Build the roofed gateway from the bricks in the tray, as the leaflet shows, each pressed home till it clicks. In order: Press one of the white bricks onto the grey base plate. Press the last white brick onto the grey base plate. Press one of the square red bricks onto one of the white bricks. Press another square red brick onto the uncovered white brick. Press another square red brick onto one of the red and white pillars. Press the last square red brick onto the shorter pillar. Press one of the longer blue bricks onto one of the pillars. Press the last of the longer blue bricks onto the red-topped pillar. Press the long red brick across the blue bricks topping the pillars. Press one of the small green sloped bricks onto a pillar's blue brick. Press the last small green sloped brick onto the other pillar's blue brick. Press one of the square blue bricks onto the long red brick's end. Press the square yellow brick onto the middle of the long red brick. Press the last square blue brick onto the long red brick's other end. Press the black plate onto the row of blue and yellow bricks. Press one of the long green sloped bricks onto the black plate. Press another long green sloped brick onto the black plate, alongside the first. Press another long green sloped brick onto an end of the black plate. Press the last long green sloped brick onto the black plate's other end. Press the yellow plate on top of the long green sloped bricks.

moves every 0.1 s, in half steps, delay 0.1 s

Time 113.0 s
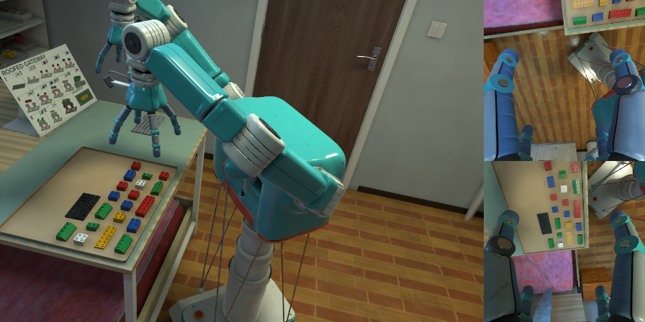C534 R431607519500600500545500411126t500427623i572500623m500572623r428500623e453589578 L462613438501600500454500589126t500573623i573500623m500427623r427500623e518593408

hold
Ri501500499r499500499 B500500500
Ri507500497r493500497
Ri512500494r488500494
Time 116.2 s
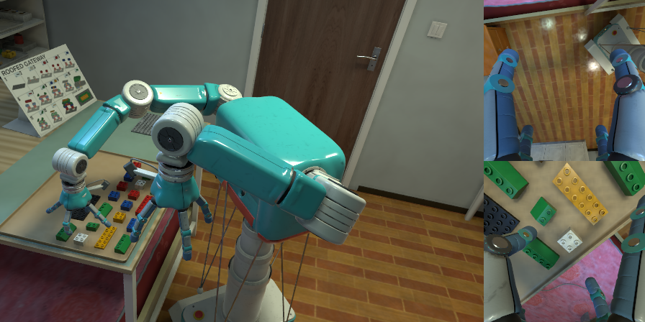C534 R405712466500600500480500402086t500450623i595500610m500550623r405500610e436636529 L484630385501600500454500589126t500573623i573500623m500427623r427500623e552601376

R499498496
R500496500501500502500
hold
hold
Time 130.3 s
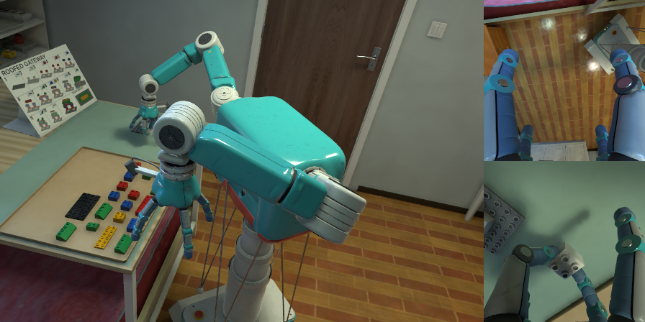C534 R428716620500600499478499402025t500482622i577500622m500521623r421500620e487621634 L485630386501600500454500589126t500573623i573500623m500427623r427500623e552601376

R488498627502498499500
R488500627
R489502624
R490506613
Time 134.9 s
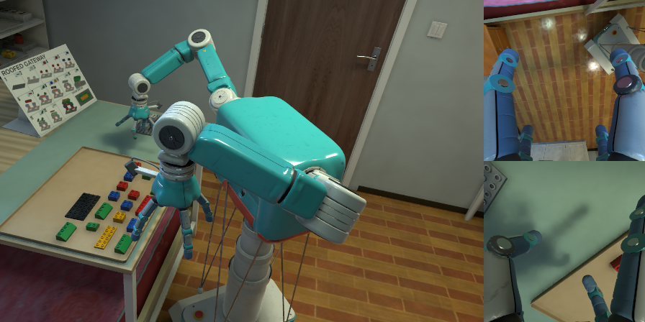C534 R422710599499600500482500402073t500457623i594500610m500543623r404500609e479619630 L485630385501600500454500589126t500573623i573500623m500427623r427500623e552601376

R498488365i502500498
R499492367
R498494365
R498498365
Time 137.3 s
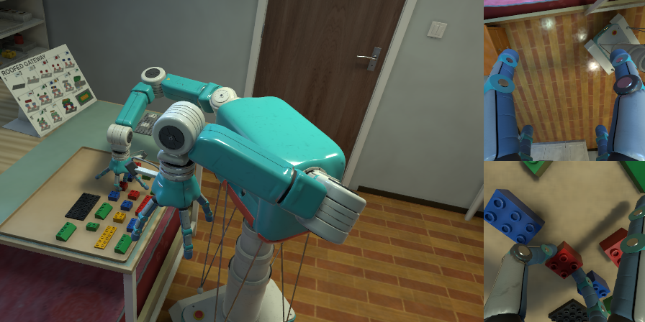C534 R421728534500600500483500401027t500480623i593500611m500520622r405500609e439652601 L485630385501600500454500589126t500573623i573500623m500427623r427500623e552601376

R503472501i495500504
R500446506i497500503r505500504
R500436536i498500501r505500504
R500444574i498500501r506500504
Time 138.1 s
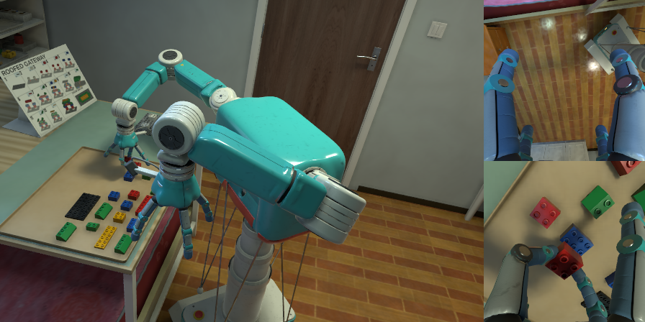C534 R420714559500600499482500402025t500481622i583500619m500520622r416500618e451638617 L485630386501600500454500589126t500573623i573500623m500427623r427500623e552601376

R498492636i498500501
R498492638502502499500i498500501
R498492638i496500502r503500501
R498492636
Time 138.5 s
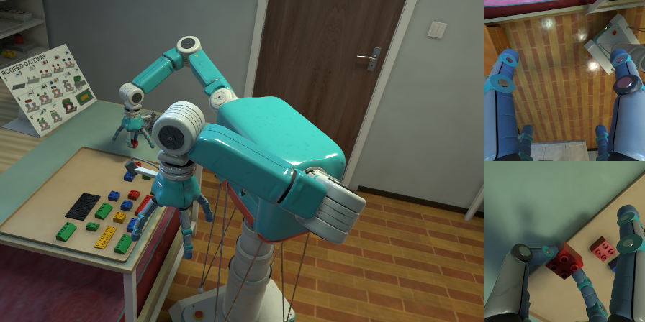C534 R419713588501600500482500402025t500481622i580500620m500520622r420500620e468626627 L485630386501600500454500589126t500573623i573500623m500427623r427500623e552601376

R498494638i498500501r503500501
R498494636503500501500i498500500r503500501
R498496638
R500498635
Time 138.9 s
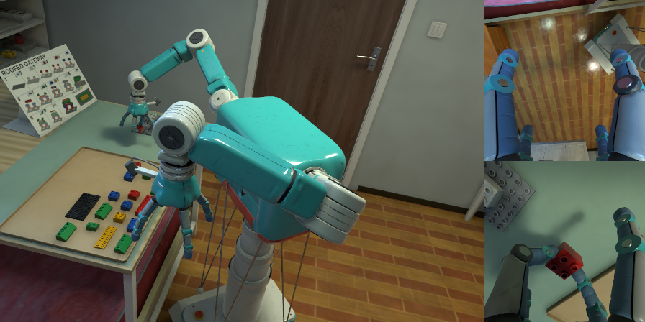C534 R419712618500600501481501402025t500481622i576500622m500520622r424500621e477619630 L485630385501600500454500589126t500573623i573500623m500427623r427500623e552601376

R500504623500500500500
R498510606
R498516581502500499500
R500520557
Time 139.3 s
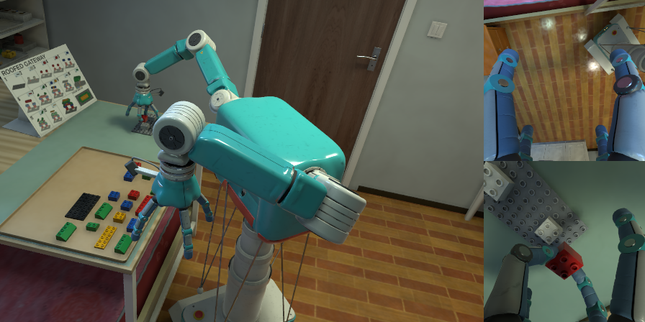C534 R418714643501600500481500402025t500481622i575500621m500520622r425500622e478620630 L485630386501600500454500589126t500573623i573500623m500427623r427500623e552601376

R501524529
R501526510
R500520500
R500510500
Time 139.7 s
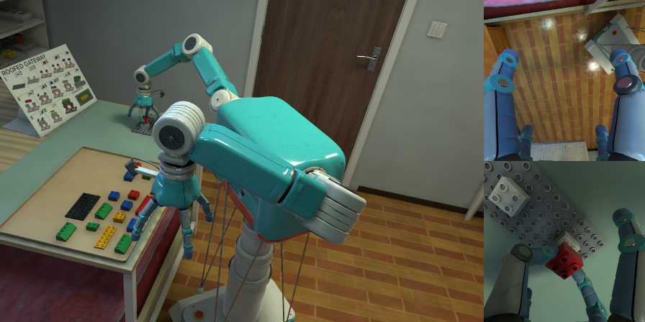C534 R418720648501600501481501402025t500481622i575500621m500520622r425500622e475624630 L485630385501600500454500589126t500573623i573500623m500427623r427500623e552601376

hold
hold
hold
R504500499498502501500
R506502500497502503500
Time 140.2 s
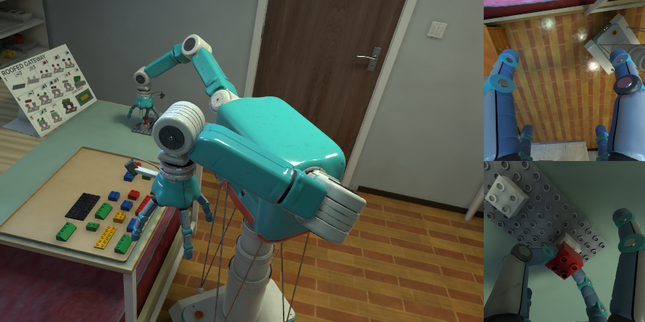C534 R418720648501600501481501402025t500481622i575500621m500520622r425500622e474625630 L485630385501600500454500589126t500573623i573500623m500427623r427500623e552601376

R504502501
R503502501498500501500
R502504499
R502506499
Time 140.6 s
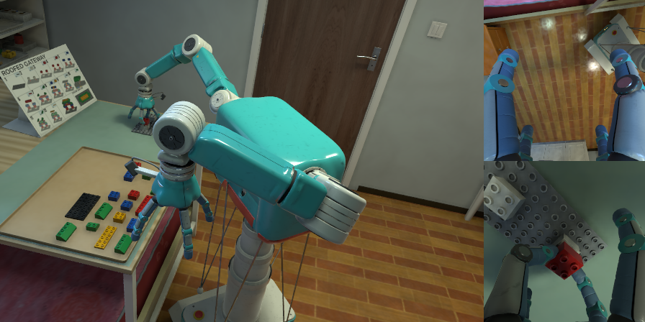C534 R419721648499600499480499402025t500481622i575500621m500520622r425500622e474624630 L485630385501600500454500589126t500573623i573500623m500427623r427500623e552601376

R502508499
R503514501
R502520499
R502526499
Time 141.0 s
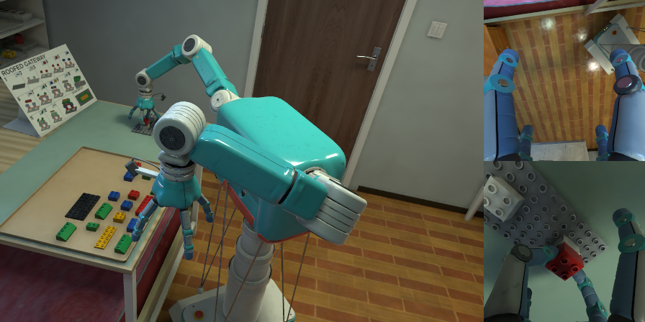C534 R419722648499600499480499402025t500482621i575500621m500520622r425500622e474625630 L485630385501600500454500589126t500573623i573500623m500427623r427500623e552601376

hold
R502524499
hold
hold
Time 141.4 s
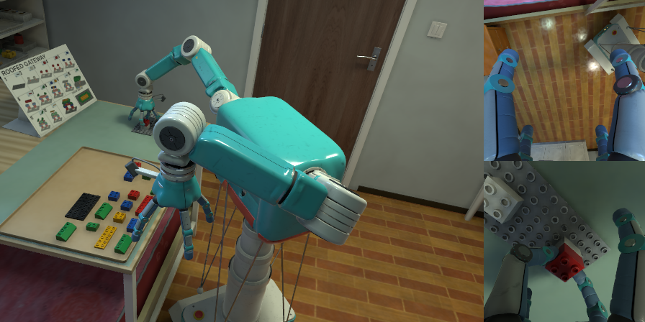C534 R419724648499600500480499402025t500482621i575500621m500520621r425500622e473626630 L485630385501600500454500589126t500573623i573500623m500427623r427500623e552601376

R501510497t500516492m500475487
R501504497t500506498m500491497
R502500499t500499500m500501500
R502494499t500498500m500502500
R501478497t500497500m500502500
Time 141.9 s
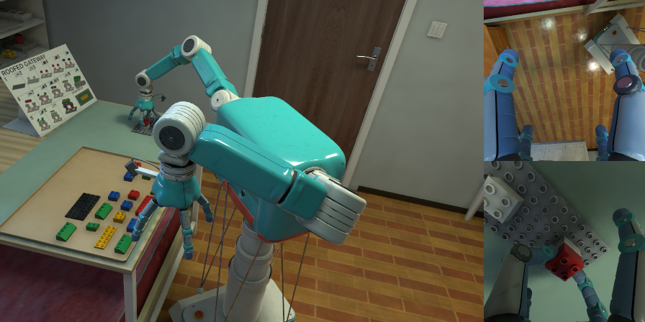C534 R419723648499600499480499402027t500481622i575500621m500521622r425500622e474625630 L485630385501600500454500589126t500573623i573500623m500427623r427500623e552601376

R500458494t500497500m500503500
R504442473t500487500i510500495m500512500r491500495
R507440445t500480501i513500493m500520501r486500492
R509454408500498500500t500482501i516500491e532470502
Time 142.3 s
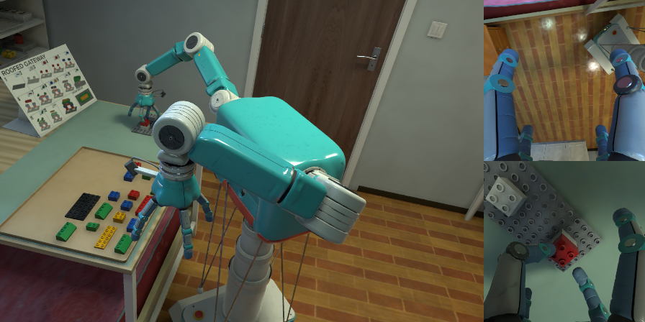C534 R419716646499600499480499402038t500475622i577500621m500526622r423500621e477621630 L485630386501600500454500589126t500573623i573500623m500427623r427500623e552601376

R512472380i512500492r487500492e524482502
R512484367500498500500i508500494r491500494
R513488365499498498500r494500495
R513490365t500499500i503500497
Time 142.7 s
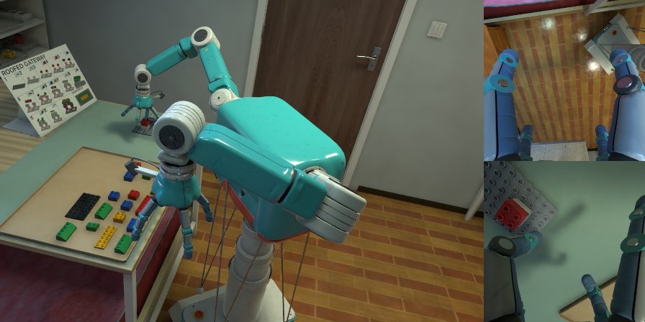C534 R421709622499600500481500402072t500457623i593500611m500542623r406500611e482616630 L485630386501600500454500589126t500573623i573500623m500427623r427500623e552601376

R514492366500498500500m500501500r499500499
R513496365r497500497
R512502369498498501500i502500498r497500497
R512512380497498499500r497500497
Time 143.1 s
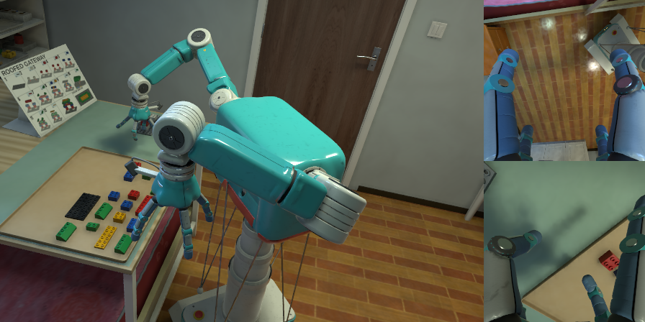C534 R424708593499600501483500401073t500456623i593500611m500543623r407500611e476619629 L485630385501600500454500589126t500573623i573500623m500427623r427500623e552601376

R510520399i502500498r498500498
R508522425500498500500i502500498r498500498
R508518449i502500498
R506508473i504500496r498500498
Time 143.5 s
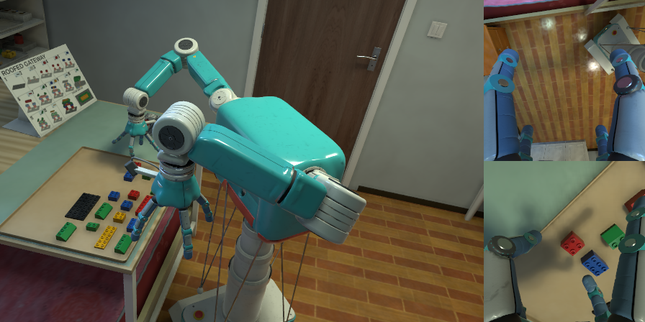C534 R426712571500600500484500401073t500456623i592500612m500543623r407500612e464629626 L485630385501600500454500589126t500573623i573500623m500427623r427500623e552601376

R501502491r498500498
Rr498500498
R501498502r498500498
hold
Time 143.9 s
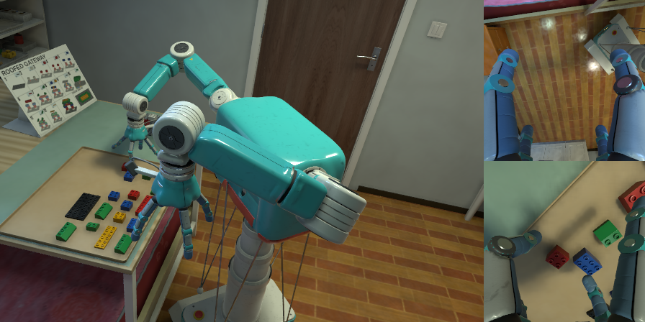C534 R426713568500600500485500401073t500456623i592500612m500543623r409500613e462632625 L485630385501600500454500589126t500573623i573500623m500427623r427500623e552601376

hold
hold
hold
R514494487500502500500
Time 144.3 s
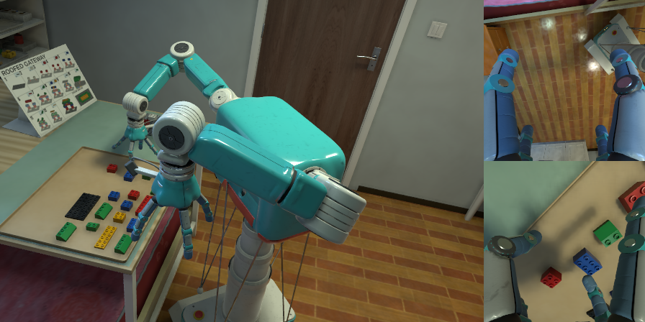C534 R426713568500600500485500401073t500456623i592500612m500543623r410500614e462632625 L485630385501600500454500589126t500573623i573500623m500427623r427500623e552601376

R528492469500504500500
R540490455500504500500
R547490446500506500500
R551494445500508500500
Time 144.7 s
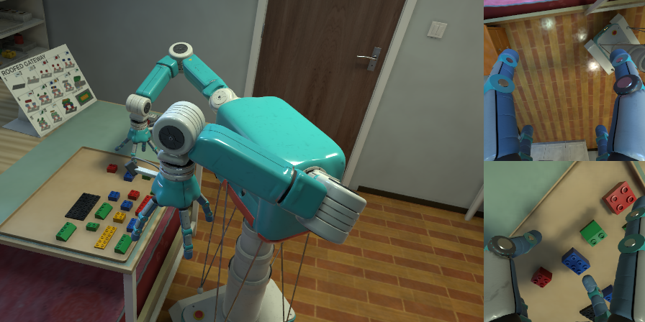C534 R431712562500600500482500402073t500456623i592500612m500543623r410500614e460633624 L485630385501600500454500589126t500573623i573500623m500427623r427500623e552601376

R548498448499508498500e469520477
R536504458499506498500
R526508470500504500500
R514506487
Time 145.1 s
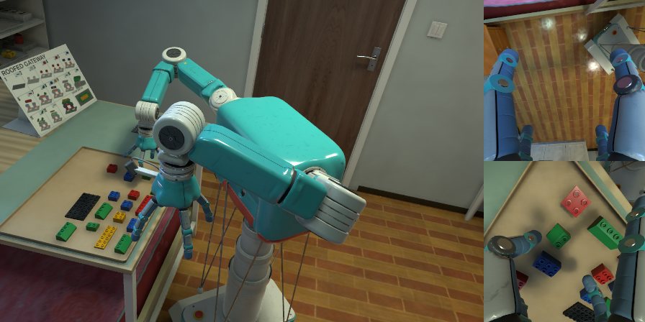C534 R441712551500600500477500403073t500456623i592500612m500543623r410500614e454637619 L485630385501600500454500589126t500573623i573500623m500427623r427500623e552601376

R507500496500502500500
hold
hold
B499500500
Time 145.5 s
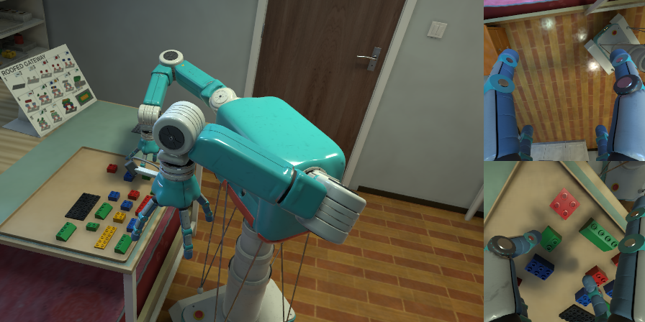C534 R443713549500600500476500403073t500456623i592500612m500543623r410500614e452639618 L485630385501600500454500589126t500573623i573500623m500427623r427500623e552601376

R501498502 B490500500
B476500500
B466500500
B465500500
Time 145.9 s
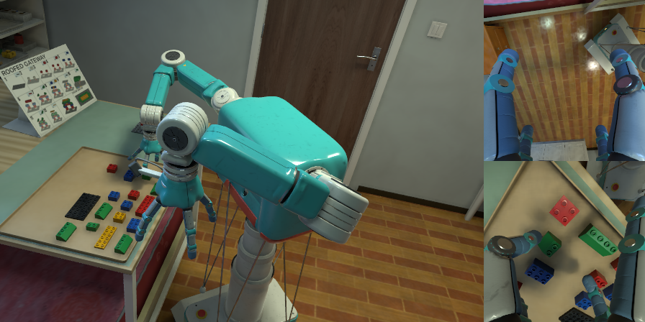C534 R446713551500600500476500403073t500456623i592500612m500543623r410500614e457639620 L488630387501600500454500589126t500573623i573500623m500427623r427500623e556601378

B475500500
hold
hold
hold
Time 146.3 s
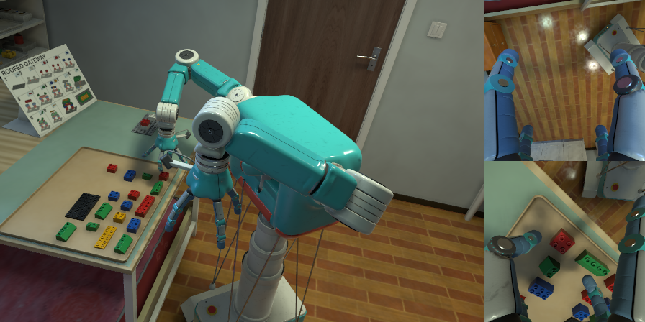C534 R456713556500600500476500403073t500456623i592500612m500543623r410500614e465639625 L499630393500600500454500589126t500573623i573500623m500427623r427500623e565601383

hold
hold
hold
R496532501500494500500t500503500m500497500r494500495
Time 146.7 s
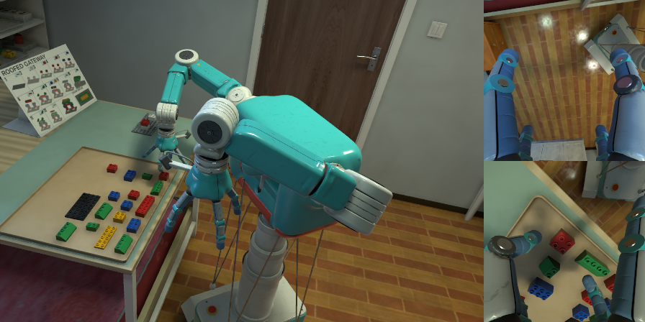C534 R457713556500600500476500403073t500456623i592500612m500543623r410500614e466639625 L499630393501600500454500589126t500573623i573500623m500427623r427500623e565601383

R493562504500490500500t500511500m500489500
R495564504t500512500m500488500
R498548501t500512500m500488500r497500497
R502530499t500512500m500488500
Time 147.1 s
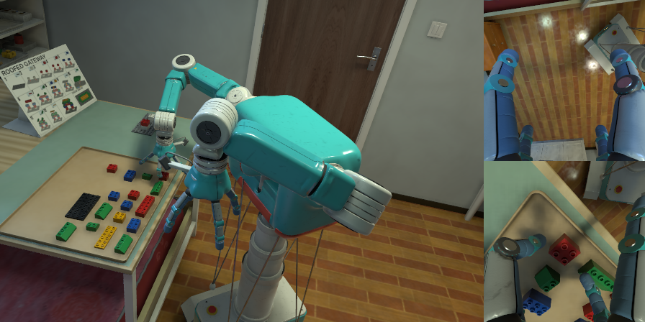C534 R455723556500600500480500402057t500465623i592500612m500536623r405500610e464645624 L498630392501600500454500589126t500573623i573500623m500427623r427500623e565601383

R502514499t500512500m500488500
R501504502t500513500m500488500
Rt500503499m500496499
Rt500510495i503500498m500485493r499500499
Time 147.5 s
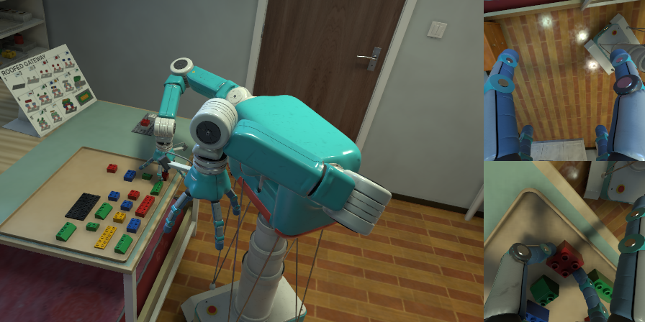C534 R455728556500600500480500402030t500479624i592500612m500523623r407500611e463648623 L498630392501600500454500589126t500573623i573500623m500427623r427500623e565601383

Rt500518489i501500500m500473484r501500501
Rt500524486i497500502m500467479r504500503
Ri494500504m500469480r505500504
R502484499t500522487i495500504r505500504
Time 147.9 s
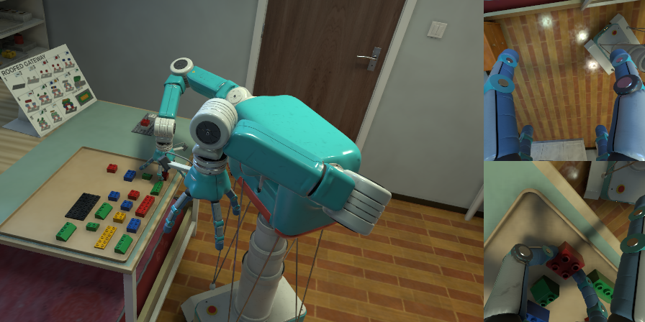C534 R455728556500600500480500402025t500481622i592500612m500520622r409500613e463648623 L498630392501600500454500589126t500573623i573500623m500427623r427500623e565601383

R500460500i497500502r505500504
R495444516
R488438546
R480450579i498500501
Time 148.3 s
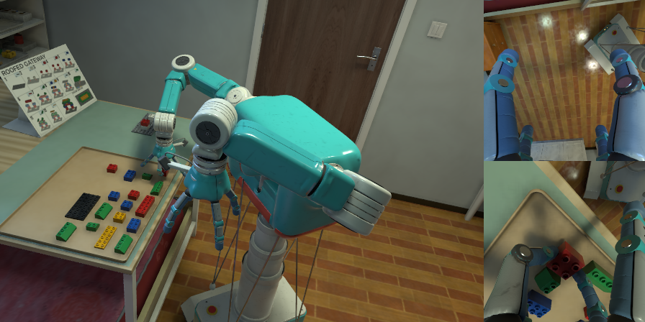C534 R454721557500600500480500402025t500482622i585500618m500520622r414500617e465643625 L498630392501600500454500589126t500573623i573500623m500427623r427500623e565601383

R472470605
R469486618i497500502
R467490625i497500502
R466492624
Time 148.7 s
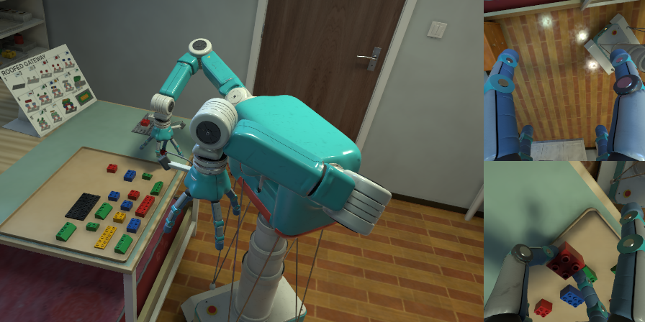C534 R449714578500600500480500402025t500482622i583500619m500520622r415500618e481627634 L498630392501600500454500589126t500573623i573500623m500427623r427500623e565601383

R468492623i499500500
R468492623
R466492624
R466492624i497500501
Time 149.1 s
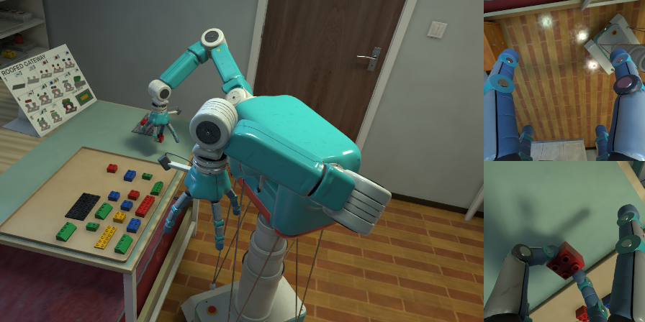C534 R442713605500600500480500402025t500482622i580500620m500520622r415500618e492618636 L498630392501600500454500589126t500573623i573500623m500427623r427500623e565601383

R468494623
R467494621i496500502
R468496623
R468498623
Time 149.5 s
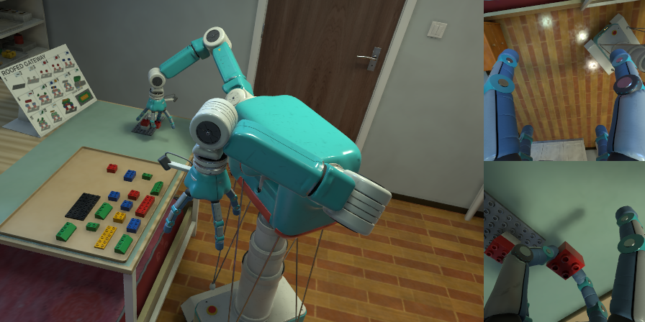C534 R434712631500600500480500402025t500482622i578500621m500520622r415500618e493617637 L498630392501600500454500589126t500573623i573500623m500427623r427500623e565601383

R468498623
R468500617
R472508605
R478514584501498502500
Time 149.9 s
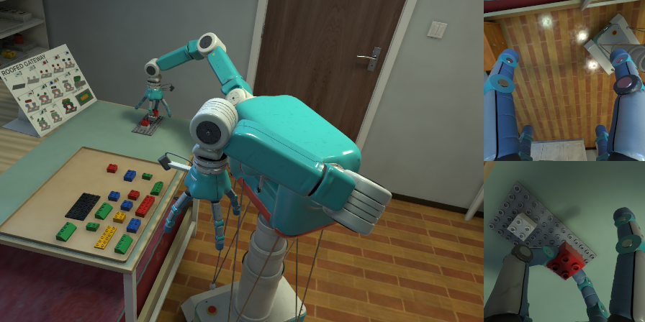C534 R427712657500600499480499402025t500482622i576500622m500520622r415500618e487624637 L498630392501600500454500589126t500573623i573500623m500427623r427500623e565601383

R483516563
R489518542
R496524518
R500522506
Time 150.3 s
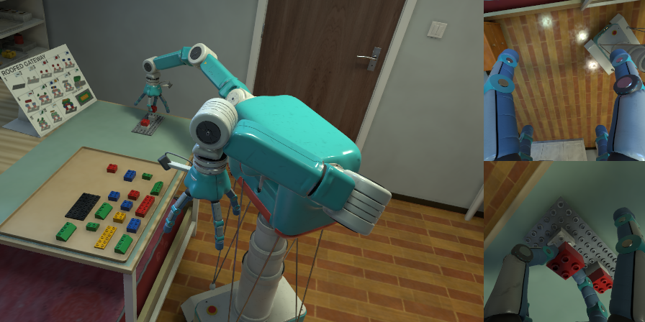C534 R423716671500600499481499402025t500482622i576500622m500520622r415500618e480635636 L498630392501600500454500589126t500573623i573500623m500427623r427500623e565601383

R501514502
hold
R502500499
hold
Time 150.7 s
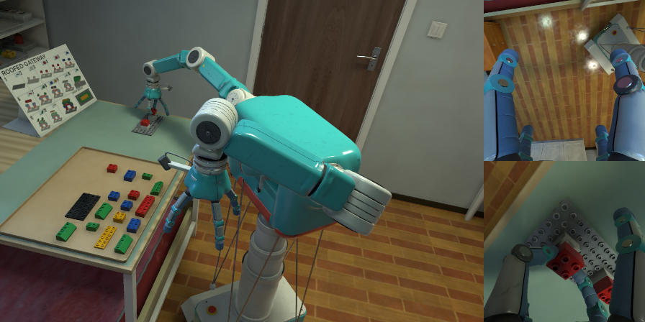C534 R423720672500600499481499402025t500482622i576500622m500520622r415500618e479638635 L498630392501600500454500589126t500573623i573500623m500427623r427500623e565601383

hold
hold
R501504502
R501510502
R501510502
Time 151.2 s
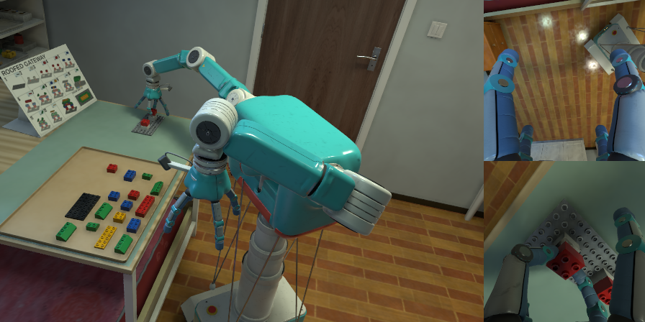C534 R423721672500600499481499402025t500482622i576500622m500520622r415500618e479638635 L498630392501600500454500589126t500573623i573500623m500427623r427500623e565601383

R500506500
R500508500
R500514500
R502518499e490508495
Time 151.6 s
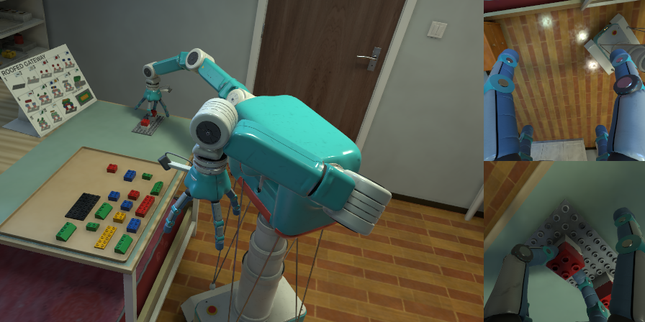C534 R423723672500600500481500402025t500482622i576500622m500520622r415500618e478640635 L498630392501600500454500589126t500573623i573500623m500427623r427500623e565601383

R502522499
R499518498
hold
hold
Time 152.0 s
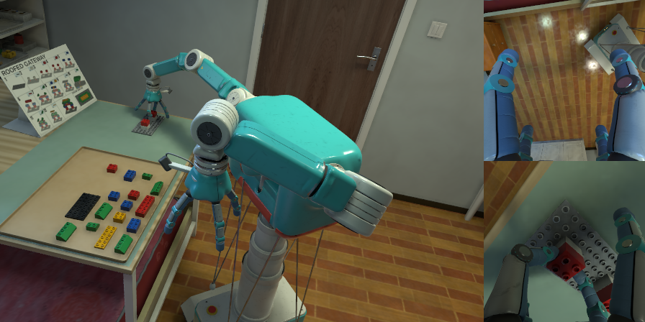C534 R423724672499600500480500402025t500482622i576500622m500520622r415500618e477640635 L499630392501600500454500589126t500573623i573500623m500427623r427500623e565601383

R501512497t500516491i499500500m500475487
R501506497t500506498m500491497
R499502498t500499500i501500500m500501500
R500496500t500498500i501500500m500502500
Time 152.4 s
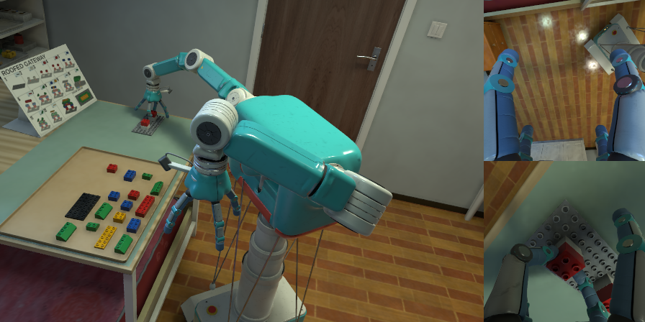C534 R423724672499600500481500402026t500481622i575500622m500521622r415500618e477640635 L498630392501600500454500589126t500573623i573500623m500427623r427500623e565601383

R502480499t500497500m500503500
R501458496t500497500m500503500
R502442474t500487501i509500495m500512501r495500496
R505440447t500479501i514500492m500519501r494500496
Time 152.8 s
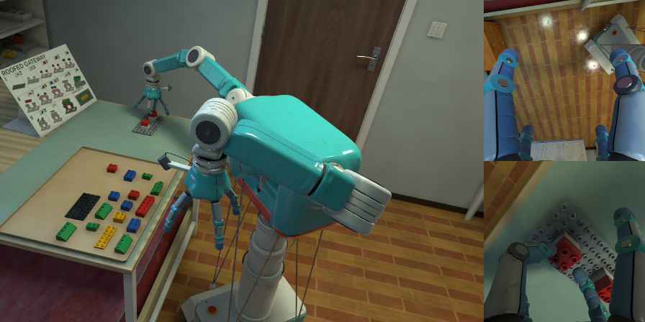C534 R423718671500600500481500402034t500477622i577500622m500525622r415500618e478637635 L498630392501600500454500589126t500573623i573500623m500427623r427500623e565601383

R508458413i514500491r494500495
R509478383500502500500t500489500i509500493m500511500r492500494
R509490370
R508492368i504500497r495500496
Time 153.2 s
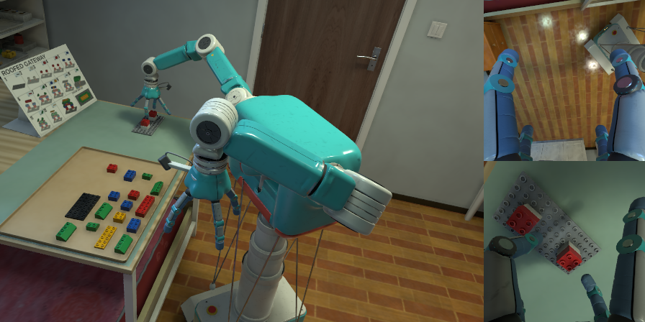C534 R424711650499600500480500402071t500457623i589500614m500542623r407500612e487625637 L498630392501600500454500589126t500573623i573500623m500427623r427500623e565601383

R510494370
R510494368m500501500
R510494370499502498500i503500497
R510494368i503500497
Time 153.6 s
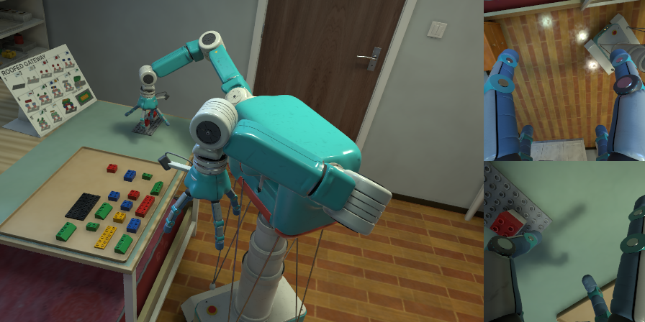C534 R426709622499600500480500402073t500457623i593500612m500543623r404500609e489621636 L498630392501600500454500589126t500573623i573500623m500427623r427500623e565601383

R510494368i503500497
R510494368498502501500
R509494372i503500497
R509494370
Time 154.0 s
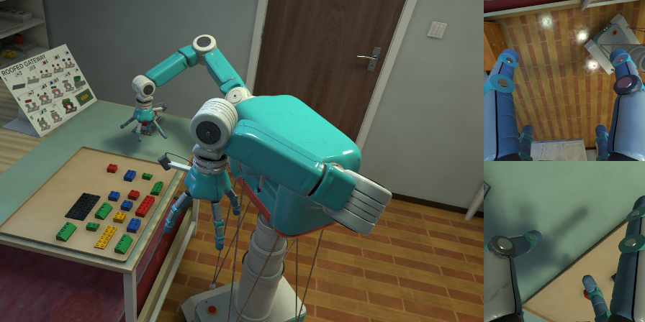C534 R428709594500600500479500402073t500457623i592500612m500543623r404500609e483625635 L498630392501600500454500589126t500573623i573500623m500427623r427500623e565601383

R510494368e431540460
R510494370500502500500i506500495
R510494368
R510498370i503500497
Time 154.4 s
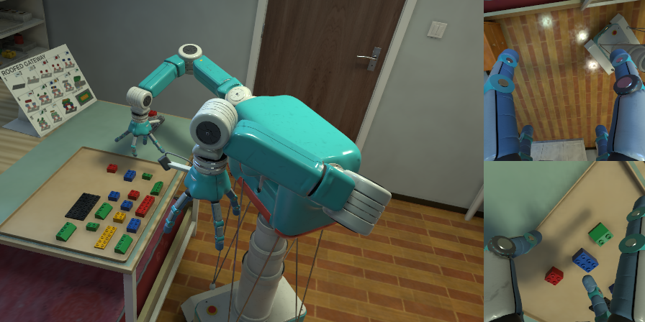C534 R430708565500600500478500402073t500457623i593500611m500543623r404500609e469634627 L498630392501600500454500589126t500573623i573500623m500427623r427500623e565601383

R509500372i502500498
R509504372
R509512385498502501500i502500498e445534407
R509518404i503500497e459528417
